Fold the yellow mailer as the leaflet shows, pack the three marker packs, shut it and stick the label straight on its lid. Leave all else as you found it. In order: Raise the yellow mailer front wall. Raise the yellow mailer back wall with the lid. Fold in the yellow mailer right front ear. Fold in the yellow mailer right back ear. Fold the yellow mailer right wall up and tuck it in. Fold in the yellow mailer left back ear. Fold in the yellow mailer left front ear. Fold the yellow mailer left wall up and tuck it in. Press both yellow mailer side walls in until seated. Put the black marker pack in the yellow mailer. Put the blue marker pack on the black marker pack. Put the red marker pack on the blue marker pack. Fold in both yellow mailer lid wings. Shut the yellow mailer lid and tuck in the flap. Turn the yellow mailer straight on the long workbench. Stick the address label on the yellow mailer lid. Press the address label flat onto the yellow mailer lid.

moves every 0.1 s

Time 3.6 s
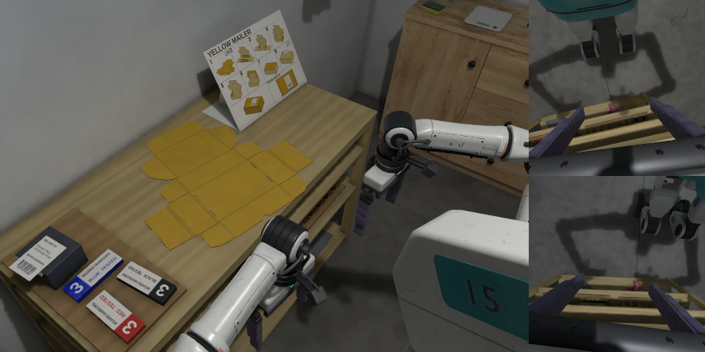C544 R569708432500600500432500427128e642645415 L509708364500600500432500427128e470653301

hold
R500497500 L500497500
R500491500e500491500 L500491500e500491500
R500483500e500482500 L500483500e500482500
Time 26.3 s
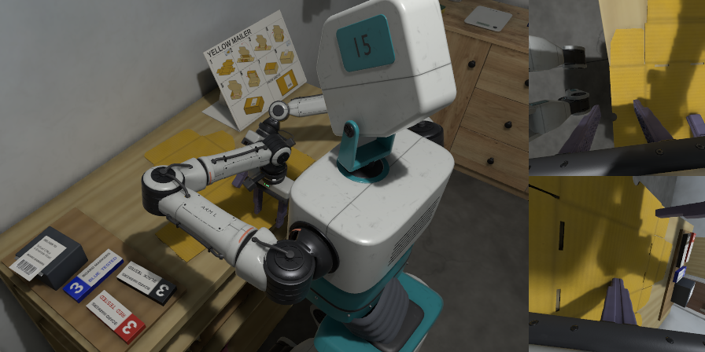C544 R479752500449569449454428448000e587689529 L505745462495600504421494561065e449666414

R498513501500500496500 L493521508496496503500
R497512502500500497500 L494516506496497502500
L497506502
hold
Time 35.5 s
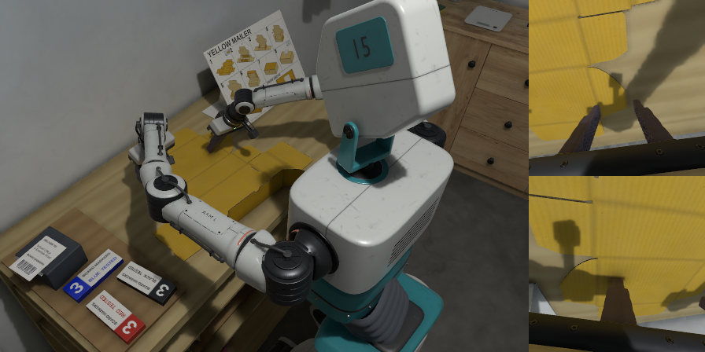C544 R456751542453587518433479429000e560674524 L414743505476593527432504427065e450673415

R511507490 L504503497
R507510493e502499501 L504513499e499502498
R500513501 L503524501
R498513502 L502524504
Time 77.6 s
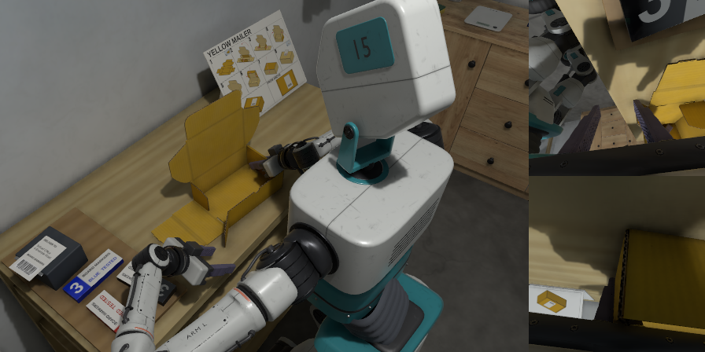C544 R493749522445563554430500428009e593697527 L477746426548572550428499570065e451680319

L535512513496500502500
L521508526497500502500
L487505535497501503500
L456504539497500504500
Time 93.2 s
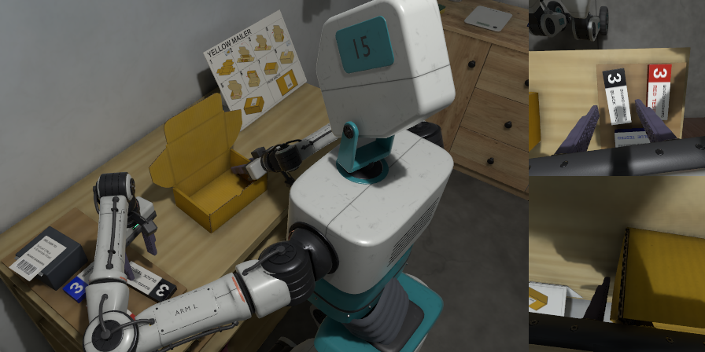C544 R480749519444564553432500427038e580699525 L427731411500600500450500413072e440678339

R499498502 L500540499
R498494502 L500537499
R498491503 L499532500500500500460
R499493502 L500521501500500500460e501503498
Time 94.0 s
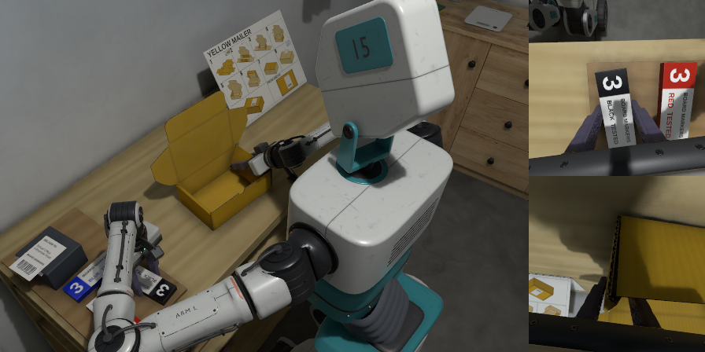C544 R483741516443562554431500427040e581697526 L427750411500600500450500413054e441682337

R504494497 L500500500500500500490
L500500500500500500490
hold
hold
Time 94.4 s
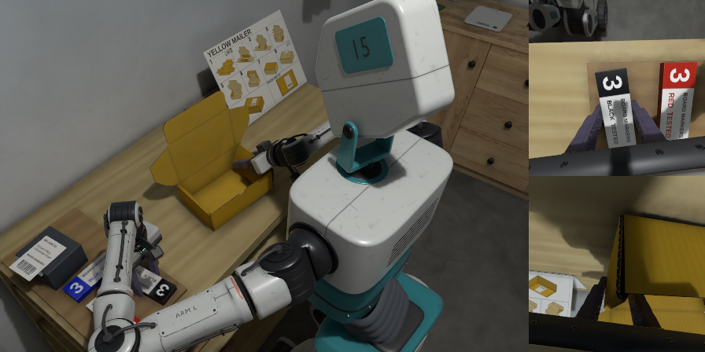C544 R484739516443562554431500428040e581696527 L427750411500600500450500413054e441682337

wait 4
L500500499
hold
hold
hold
R506488494 L501477500
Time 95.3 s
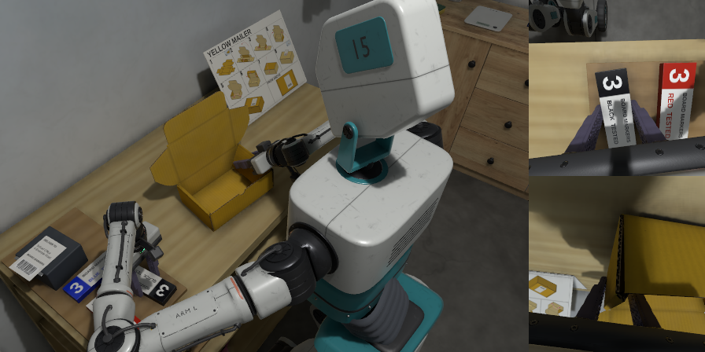C544 R484739516443562554431500428040e581696527 L427750410500600500450500413054e441682337

R512476488 L501454500
R514472487 L500446501500502500500
R511476490 L500453502500505500500
R507483493e497490503 L501468508499515500500
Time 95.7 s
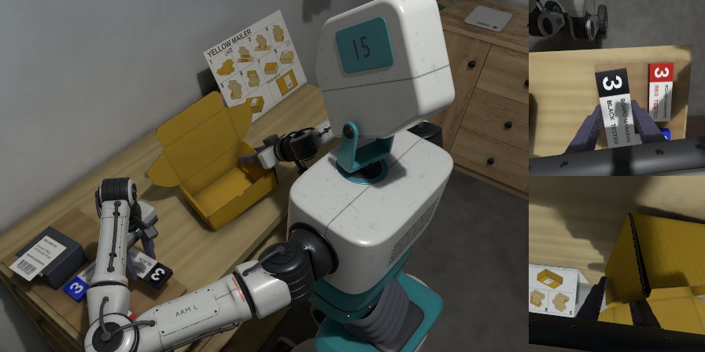C544 R489729511443562554431500427040e581693527 L427729411500600501447500415054e440677338

R505490495e497494501 L502483513499526500500
R502496498e498498500 L503493517500534500500
L503498519500538500500
R500499500 L504500519500539500500
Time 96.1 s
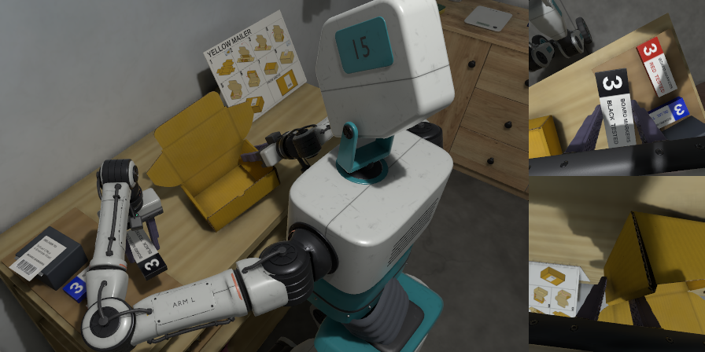C544 R491726509443562554431500428040e580691528 L428724418500600500414500449054e437677346

L504500519500538500500
L503499519501538500500
L503499520501539501500
R500500501500499500500 L504499520500539501500e497496517
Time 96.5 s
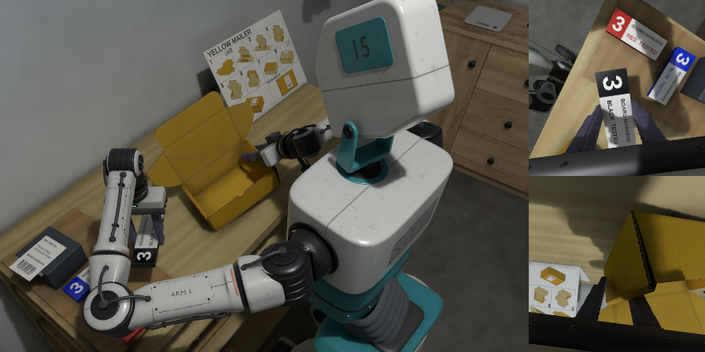C544 R491726509443562554431500428040e580691528 L430724426500600500400500506054e435678354

R501499501499497500500 L504500520500538500500e497490516
R504499503498494500500 L506500521500536500500e497491518
R506497505497491500500 L511500524500532500500
R508495507496487500500 L519499531501524500500
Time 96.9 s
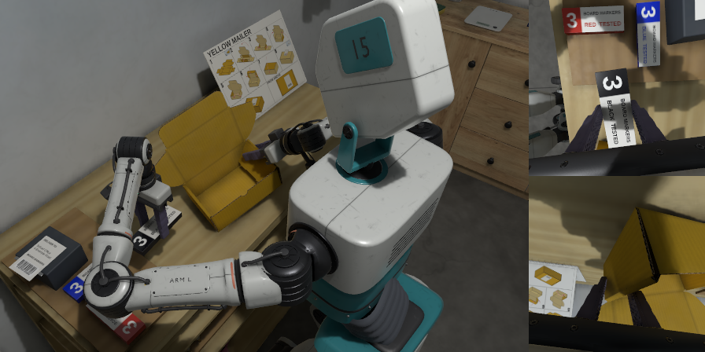C544 R492725511439563548437498422040e588689530 L433724436500600500417500556054e434675363

R511494508495482500500 L526500537501516500500e500494536
R514493510494478500500 L533501543500509501500e502490541
R517491511493475500500 L538501546e506494548
R517491511493476500500 L536502541e508498543
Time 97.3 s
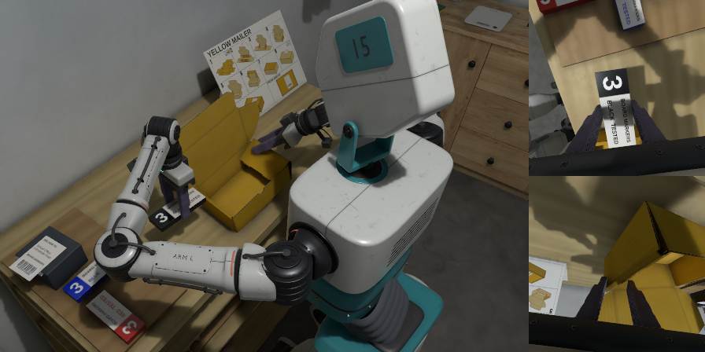C544 R498723515428567521464491407040e616679528 L447724454499600499428500569054e435673382

R515491511494478501500 L531502535e509498536
R514491510494479500500 L528501533
R515490511494479500500 L528501533
R516491510493478500500 L528501534
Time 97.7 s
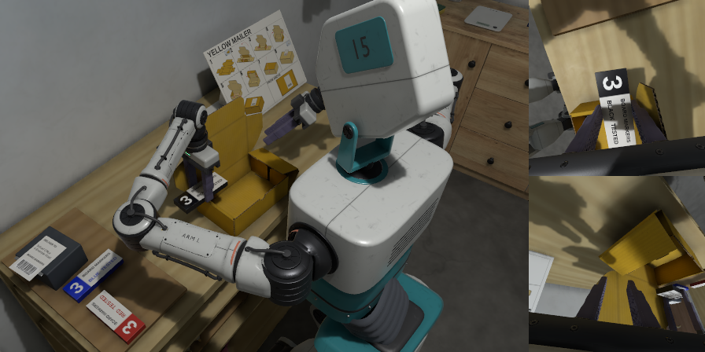C544 R504718520426567491495482402040e629674524 L460725469500600499427500569054e440672398

R517492509493478500500 L529502534
R517491508494478501500 L530506536
R516490507494479501500 L527513534
R511494504496486500500 L515526522
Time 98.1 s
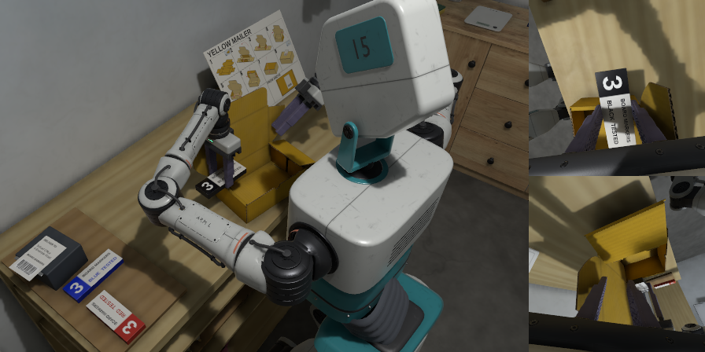C544 R512714524433564462526473408040e628675524 L472728484500600499427500569054e450673414

R504498500499494500500 L503537509
R500499499500498500500 L499551498e503522501
L499563494e506525503
L498503503500500500500
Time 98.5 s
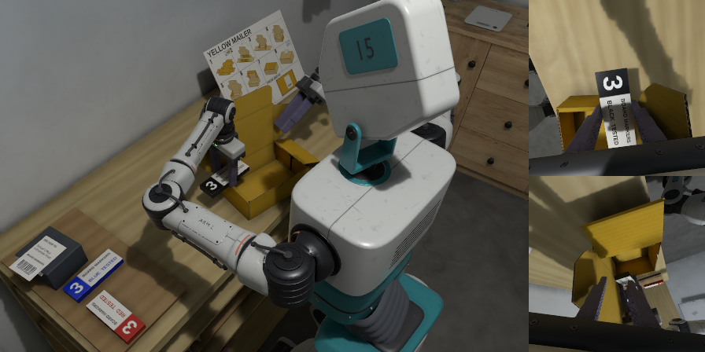C544 R514712523435563457532472410040e626675525 L473733489498600509427493568055e449676414

hold
R498502502 L498502503500499501500
hold
L499504502
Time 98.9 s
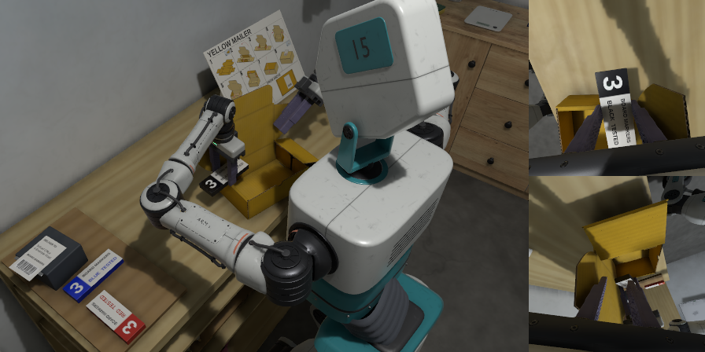C544 R513714524435563457532471410040e626676525 L472732490498599510426491567054e449676413

hold
L500504498
L499503498
L499502498
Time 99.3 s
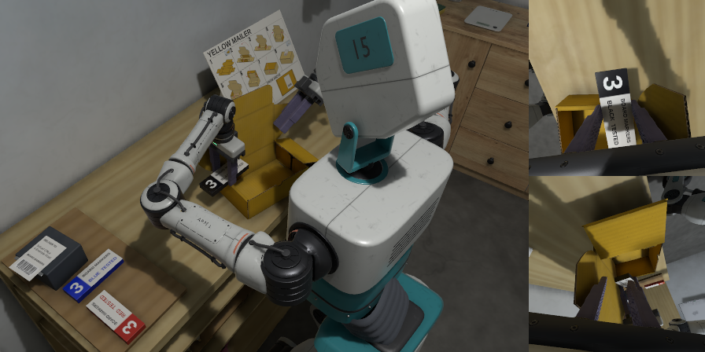C544 R513713524435563457532471410040e626675525 L473732490498599511426491567054e449676413

L499501498
L497495493
L492483484
L485476472
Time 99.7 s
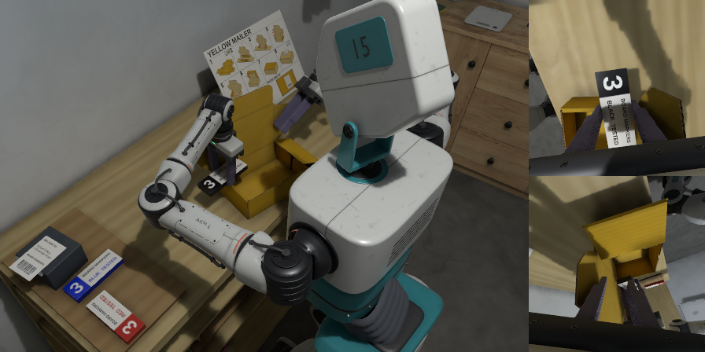C544 R513714524435563457532471410040e626675525 L471729487497600509427492567054e447674411

L478480459
L474488450499496499500
L472494448499488498500e479498450
L471498449498478498500
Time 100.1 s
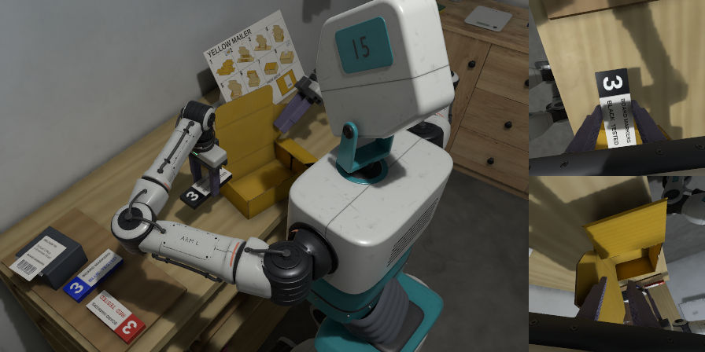C544 R513714524435563457532471410040e626675525 L460723467498600510421492561054e438673392

L471500452498468498500
L472502454498461498500
L472503454498459498500
L472503454498459498500
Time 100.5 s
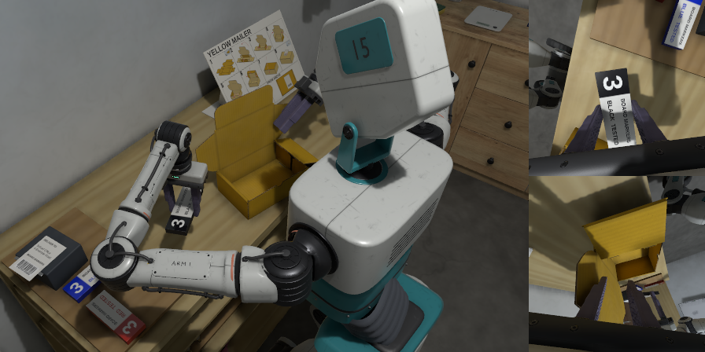C544 R513713524435563457532471410040e626676525 L448723447496600506401496512054e434674372

L473503454498459498500
L473503455497459498500
L473502455498459497500e505495461
Re500498500 L473503456498460498500
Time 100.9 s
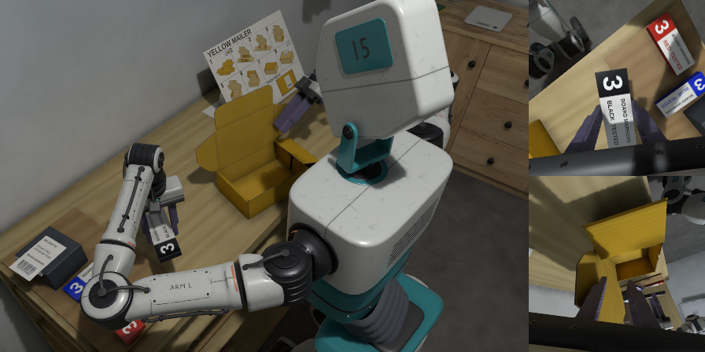C544 R513714524435563457532471410040e626676525 L436724427498600501413499451054e435674353

L474504457498461498500
L478511463498467499500
L486523475499478499500
L492533487500488500500
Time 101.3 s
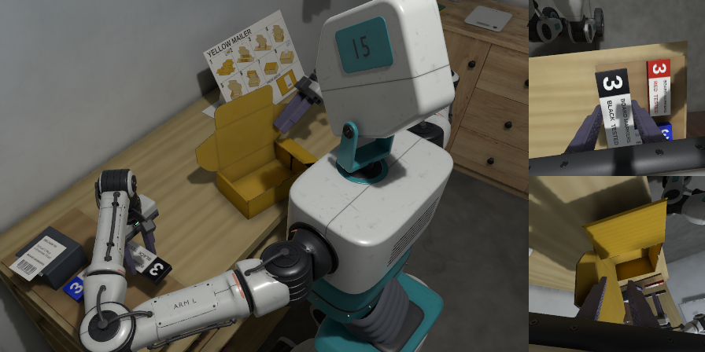C544 R513714524435563457532471410040e626675525 L427730412500600499445499416054e439673339

L497540495500495500500
L500540499
L500533500
L500522500
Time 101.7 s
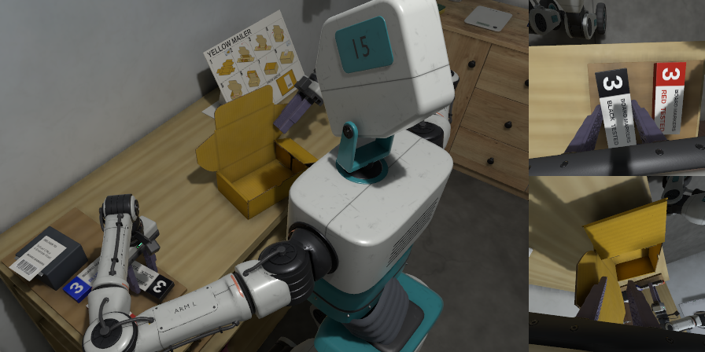C544 R513714524435563457532471410040e626675525 L426746410501600499449499414054e440678337

L500510500
L500502500
hold
hold
L500499500499500500517
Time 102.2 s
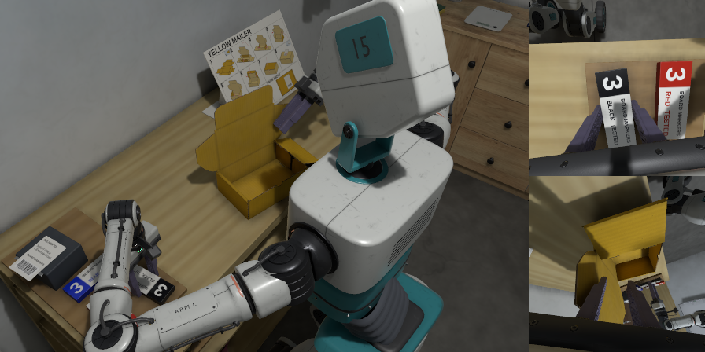C544 R513714524435563457532471410040e626675525 L426749410500600499449499414054e440678337

hold
hold
hold
hold
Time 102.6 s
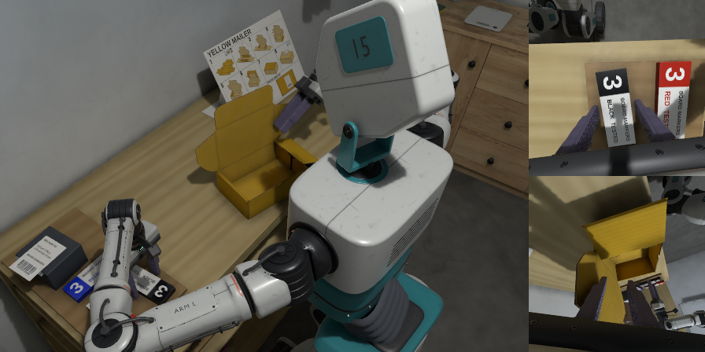C544 R513714524435563457532471410040e626675525 L426749410500600498449498414071e440678338

hold
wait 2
L500490500
L500470500
L500455501
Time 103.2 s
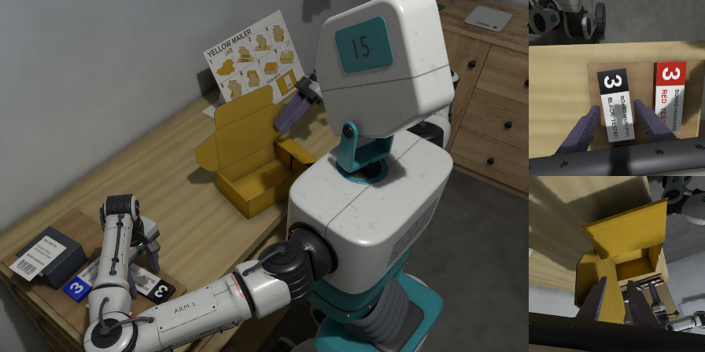C544 R513714524435563457532471410040e626675525 L426743410500600498449499414071e440677338

L501451502500501500500
L507457509501506501468
L517468521503514505500
L527479534505522508500
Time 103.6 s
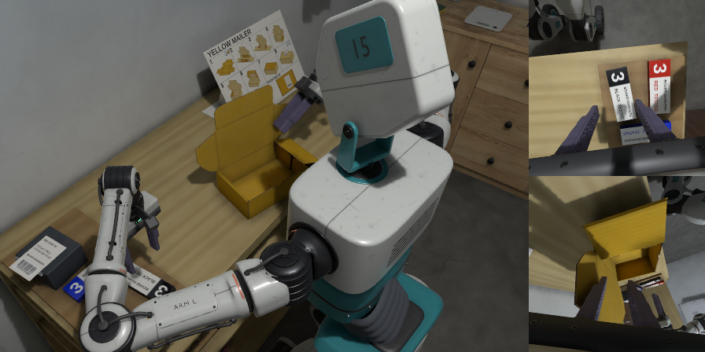C544 R513714524435563457532471410040e626675525 L430724415496600501441499420066e438673341

L535486542506527510500
L538489547506529511500e491497535
L540489548506530511500e492494539
L540491548508527510500
